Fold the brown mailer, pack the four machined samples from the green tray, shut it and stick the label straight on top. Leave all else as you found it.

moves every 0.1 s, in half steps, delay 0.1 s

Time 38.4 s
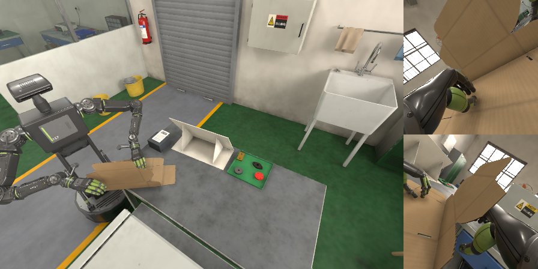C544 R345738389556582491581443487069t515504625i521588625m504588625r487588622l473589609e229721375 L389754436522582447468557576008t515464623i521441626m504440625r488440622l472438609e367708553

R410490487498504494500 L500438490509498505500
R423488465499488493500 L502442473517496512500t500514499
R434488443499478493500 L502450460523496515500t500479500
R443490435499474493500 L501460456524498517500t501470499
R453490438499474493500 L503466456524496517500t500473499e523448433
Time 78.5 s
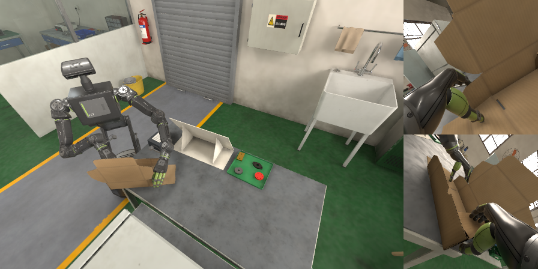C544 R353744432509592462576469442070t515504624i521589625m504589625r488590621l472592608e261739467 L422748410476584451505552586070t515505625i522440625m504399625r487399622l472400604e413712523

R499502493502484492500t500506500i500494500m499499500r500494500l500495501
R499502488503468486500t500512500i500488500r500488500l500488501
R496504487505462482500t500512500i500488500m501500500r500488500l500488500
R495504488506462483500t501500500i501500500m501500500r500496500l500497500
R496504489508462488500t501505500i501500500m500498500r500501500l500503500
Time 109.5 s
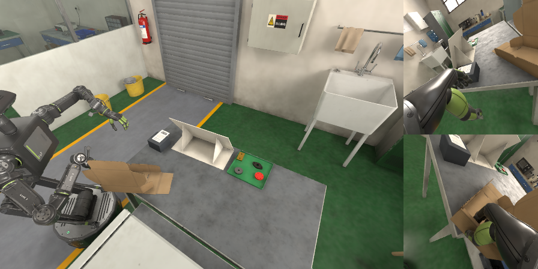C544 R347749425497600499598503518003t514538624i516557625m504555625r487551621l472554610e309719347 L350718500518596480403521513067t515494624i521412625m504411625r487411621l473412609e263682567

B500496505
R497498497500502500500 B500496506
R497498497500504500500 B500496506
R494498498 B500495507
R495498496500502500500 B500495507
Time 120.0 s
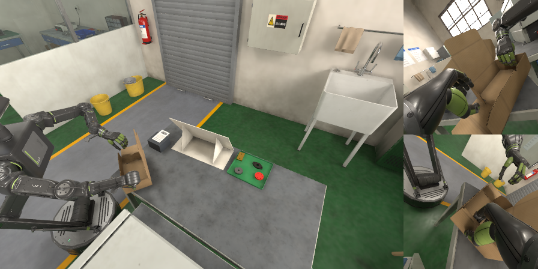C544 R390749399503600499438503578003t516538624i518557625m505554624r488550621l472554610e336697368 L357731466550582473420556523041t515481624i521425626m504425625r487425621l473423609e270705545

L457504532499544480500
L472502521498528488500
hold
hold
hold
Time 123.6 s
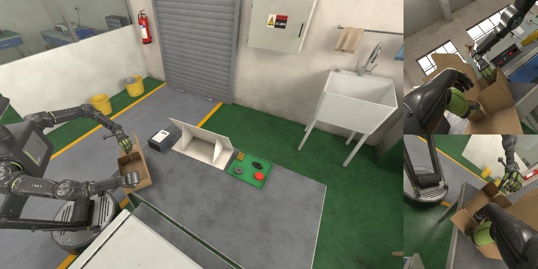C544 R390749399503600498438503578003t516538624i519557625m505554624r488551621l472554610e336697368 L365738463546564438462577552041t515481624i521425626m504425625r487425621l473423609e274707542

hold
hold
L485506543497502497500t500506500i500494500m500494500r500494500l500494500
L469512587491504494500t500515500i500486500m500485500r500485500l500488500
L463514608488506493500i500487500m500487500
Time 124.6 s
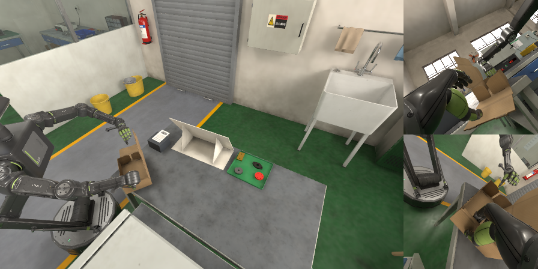C544 R390749399503600499438503578003t516538624i519557625m505554624r488551621l472554610e336697368 L353743496546551427473586543070t515496624i521411626m504411625r487410621l472409608e260712548

L473574560479502489500
L478576549479500487500
L484554528487500490500
hold
hold
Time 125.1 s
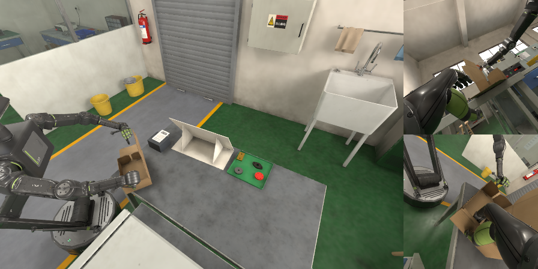C544 R390749399503600498438503578003t516538624i519557625m505554624r488551621l472554610e336697368 L347759509550534420483594529070t515496624i521411626m504411625r487410621l472409608e264725538

hold
L501500498
hold
L498512495
L493546484496498498500
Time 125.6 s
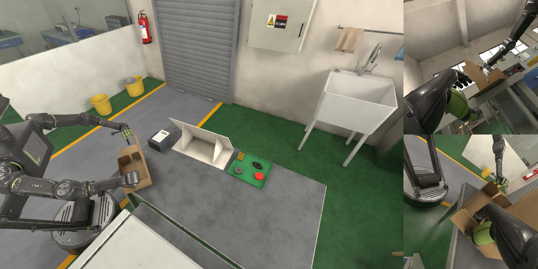C544 R390749399503600498438503578003t516538624i519557625m505554624r488551621l472554610e336697368 L347759509550534420482594529070t515496624i521411626m504411625r487410621l472409608e264725538

L492570471
L500566457496498498500
L510542448496498499500
L519512443
L523482449
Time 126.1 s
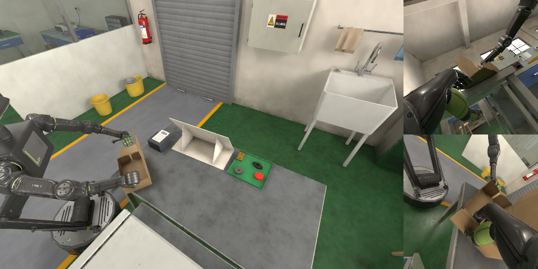C544 R390749399503600499438503578003t516538624i519557625m505554624r488551621l472554610e336697368 L347773499551530420483595525070t515496624i521411626m504411625r487410621l472409608e270734526

L515452467504500502500
L507432483506500502500
L505424483506500502500
L506426479506500502500m501499500e476454549
L509430471506500502500e487456538
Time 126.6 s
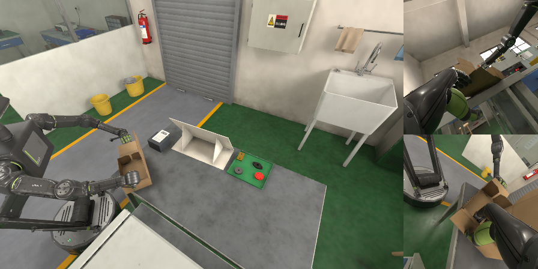C544 R390749399503600498438503578003t516538624i519557625m505554624r488551621l472554610e336697368 L351759493551533421482594528070t515496624i521411626m503411625r487410621l472409608e263728537

L513432467504500501500
L515434463504500501500m501498500
L519438458504500501500
L522448451
L524458445
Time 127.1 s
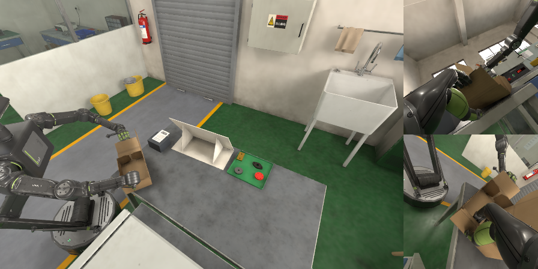C544 R390749399503600498438503578003t516538624i519557625m505554624r488551621l472554610e336697368 L355742483551537422480593531070t515496624i521412626m505410625r487410621l472409608e262719544

L526462441m499501500
L527468438502500501500i500498499
L528478436
L529486434504500501500
L531494433505500504500
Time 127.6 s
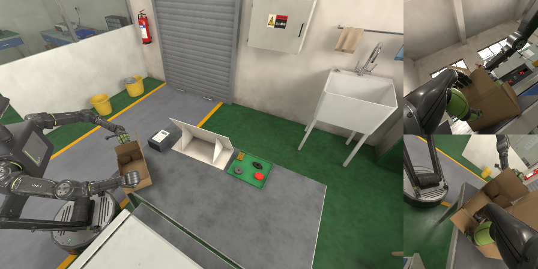C544 R390749399503600498438503578003t516538624i519557625m505554624r488551621l472554610e336697368 L362734467550538422479593532070t515496624i521411625m504410625r487410621l472409608e269718540

L529502438509500506500
L524512451519500512500i501498501
L518516466524500516500
hold
L502504494506498502500
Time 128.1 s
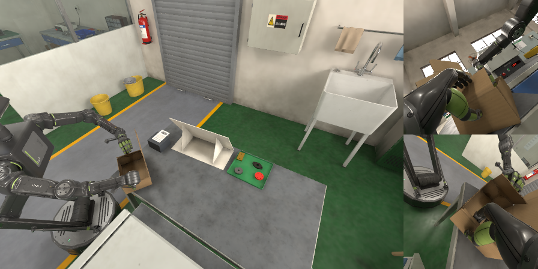C544 R390749399503600498438503578003t516538624i519557625m505554624r488551621l472554610e336697368 L368737455546552428472585544071t515496624i522409626m504411625r487410621l472409608e278714535

Li500501500
L501500498
Li499502500
L502502494510502506500t500489500i499509500m500510500r500510500l500513501
L507508483530504521500t500487500i499512500m500512500r500512500l500516501
L508514475547502532500t500488500i500511500m500512500r500512500l500514500
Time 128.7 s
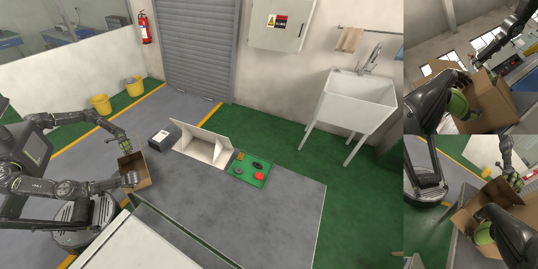C544 R390749399503600498438503578003t516538624i519557625m505554624r488551621l472554610e336697368 L369738454544558431469581549062t515491624i521413626m504413625r487416622l472416609e281707535

L506514479548502530500t500501500i500511500m500512500r500510500l500505500
L504516484540502525500t501498500i500501500m501500500r500501500l500497500
L503518488531504519500t501494500i500500499m501499500
L499514493524504516500i500498500
L496512494521502513500t501492500i500504500m500504500r500502500l500502500
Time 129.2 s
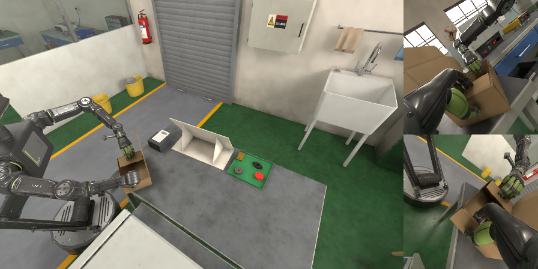C544 R390749399503600498438503578003t516538624i519557625m505554624r488551621l472554610e336697368 L369742452526586457455550574050t515486624i521421625m504419625r487423622l472421609e291682529

L496512494516504509500m500505499l500503500
L494510498t501495500i500505500m500506499r500504500l500504500
L494508500t501495499i500505499m500505499r500504500l500503500
L493508501499502502500t501495499i500505499r500501500
L493508501501502503500t501495499i500505499l500502500
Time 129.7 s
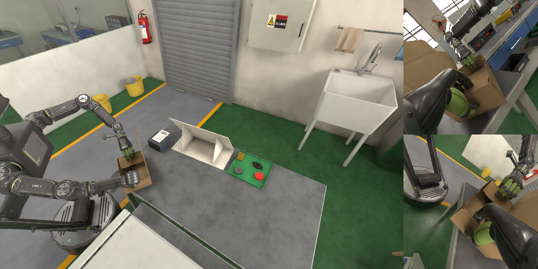C544 R390749399503600499438503578003t516538624i519557625m505554624r488551621l472554610e336697368 L369744453522591465454541579042t514481624i521424625m504423625r487425622l472425609e293677526

L493508501503502503500m500504500r501502500
L496508500505500504500t501497500l500502500
L498516499509500506500i500505500
L499522497513500510500t501498500m500504499r500502499
L501524496515500510500t501497500i500504500r500502499l500502500
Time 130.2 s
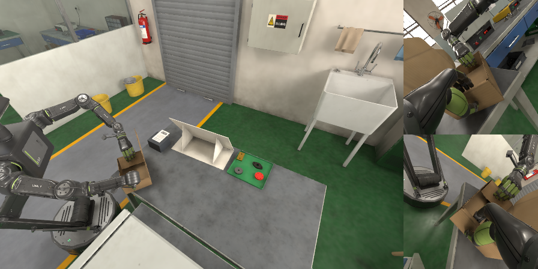C544 R390749399503600499438503578003t516538624i519557625m505554624r488551621l472554610e336697367 L368746454519593468453537580035t515477623i521427625m504425625r488426622l472428609e294675524

L504524495515498510500t500496500
L503526497516498509500t500494499i500503499m500502500l500502500
L503522497512500507500t500493499i500504499m500503500
L502512496507500505500t501493499
Lt501492499i500504500m500503500
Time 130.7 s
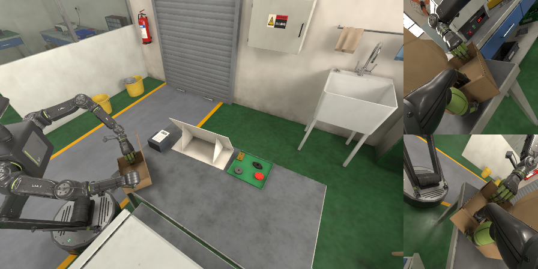C544 R390749399503600499438503578003t516538624i519557625m505554624r488551621l472554610e336697368 L369751454512598481450522584029t515474623i521431624m504429624r488428621l472430609e298670515

Ll500502500
Lt500495499i500502500l500501500
L500504496t500498500i500499500m500500501
Lt499500500
Lt500494499i500501500m500501500l500501500
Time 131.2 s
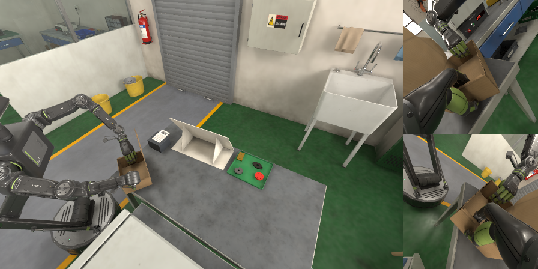C544 R390749399503600499438503578003t516538624i519557625m505554624r488551621l472554610e336697368 L369752454511598483450520584026t516473623i521433625m504431625r488428621l472430609e299669514

L496502498501500503500t501484496i500507499m500504499r500501500l500502500
L496504500503500503500t501483495i500508498m500504498
L496504500503500503500t501482495i500509498m500506498r500502500e501500498
L495504502505500504500t502482495i500510498m500507498l500503500e500500500
L495504502505500504500t502481494i500511497r500502500e501500498
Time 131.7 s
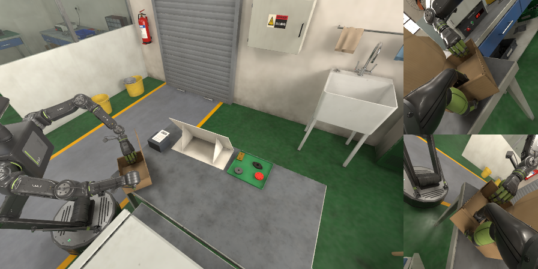C544 R390749399503600499438503578003t516538624i519557625m505554624r488551621l472554610e336697368 L369752454509598485449517584023t515470623i521433625m504431625r488429621l472430609e299668513

L494506504505500504500t502481494i499512497m500508498r500502500e501500498
L493506506505500504500t502480493i499513497m500509498r500503500l501504500
L493508506505500504500t502479492i499514496
L493508506t502478492i500515496m501510497r500504499
hold
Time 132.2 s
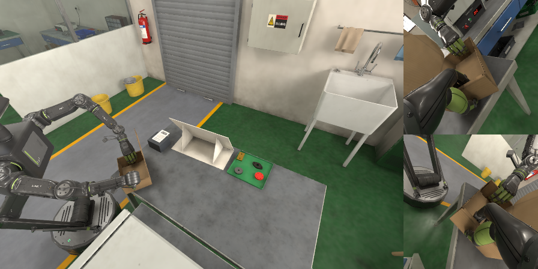C544 R390749399503600499438503578003t516538623i519557625m505555624r488551621l472554610e336697368 L369752455508599489449513585022t515469623i521433625m504431625r488429621l472431610e299667512

Lt503476491i500516496m501511497
L493508506500500504500t503475490i499517495l500504499
hold
Lt503473488i499518494m500511496r500504499
hold
Lt503472488m500512496
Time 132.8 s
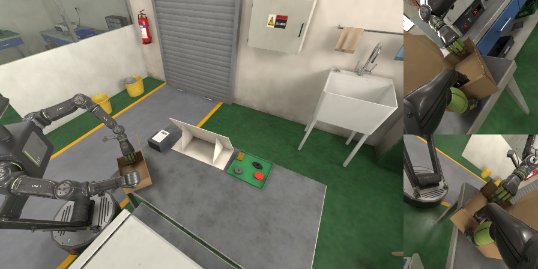C544 R390749399503600499438503578003t516538623i519557625m505555624r488551621l472554610e336697368 L368752455507599489450513585021t515468623i521433625m504431625r487430621l472432609e299667512

hold
L494508509499498502500
L494506510496498499500
L492504514494500498500
L491502516494500498500
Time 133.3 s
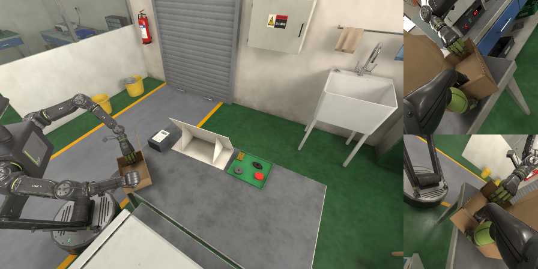C544 R390749399503600499437503578003t516538623i519557625m505555624r488551621l472554610e336697368 L368752455509599487450515585020t515468623i521433625m504431625r487430621l472431609e298668514

L493500517494498498500
L495498513
L496498511501498503500t502477489i500518494r501504499l501505500
Lt502476489i500519494m500513496
Lt501477490i499519494
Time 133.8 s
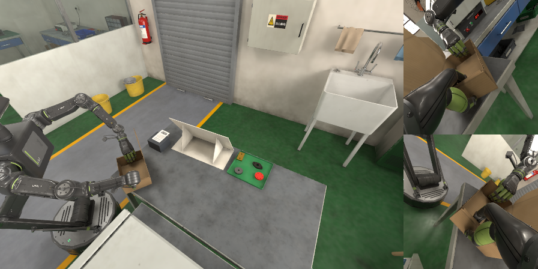C544 R390749400503600499437503578003t516538623i519558625m505555624r488551621l472554610e336697368 L367752457509598485450518585012t516462622i521436625m504434625r488432621l472431609e297669517

Lr500503500l500505499
L500496504i499515495l500506499
Lt502479490m501509497
Li499516494r500502500
Lt502478490m501509497
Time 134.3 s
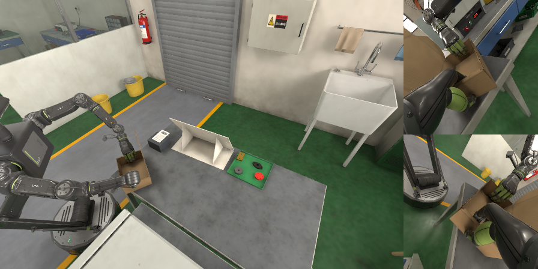C544 R390749400503600499437503578003t516538623i519558625m505555624r488551621l472554610e336697368 L367752457508599486450516585004t516459621i521441625m504439624r488436620l473435609e297668516

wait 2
L500496504t501480491i500514495r500502500l500502500
L500496504499496497500t500488496i501510497m500507498r500501500
L503496503503496486500t500493498i501507498m500505498l500502500
L506496502510494474500t499497499i500505498m500504498r499500500l500502500
L506496502515494467500t499499500i499503499m500503499r499499500
L506496502515494467500t498501500i500501500m500502499
